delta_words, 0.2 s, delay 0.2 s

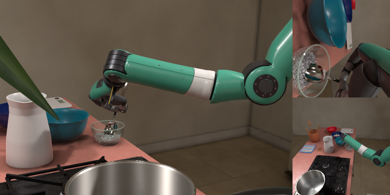R -88 344 1234, 39 69 61, -83 -2 56, 0, tips 24 47 133, 28 65 135, 9 54 88. Camera 425, 0 24 97, 100 -2 0

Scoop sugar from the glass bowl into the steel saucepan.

R down 21 near 1 tipnear 16 tipleft 7t501503499i500497499m500500500
